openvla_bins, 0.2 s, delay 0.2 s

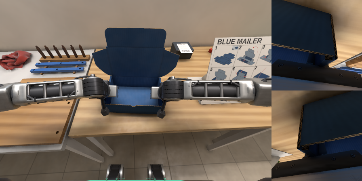R 120 22 549, 2 11 99, -100 -3 2, 12. L -130 13 557, 2 10 99, -100 -3 2, 11. Base. Head 0 52. Camera 476, 0 -62 -78

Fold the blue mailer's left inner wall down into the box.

128 127 128 128 128 128 56 129 125 123 128 129 128 56 128 128 128 128 128
